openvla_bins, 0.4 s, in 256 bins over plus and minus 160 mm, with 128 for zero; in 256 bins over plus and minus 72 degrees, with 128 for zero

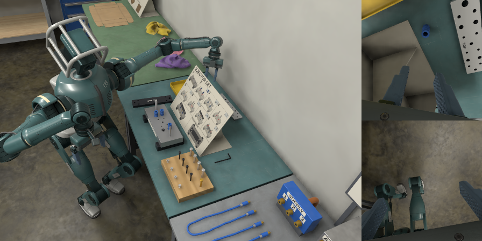R -356 127 1148, -4 73 68, -61 52 -59, 110. L 172 -242 1679, -12 91 40, 98 18 -12, 38. Base. Camera 1140, 5 -73 -68

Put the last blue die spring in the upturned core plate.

128 128 128 128 128 128 255 125 172 169 128 128 128 89 128 128 128
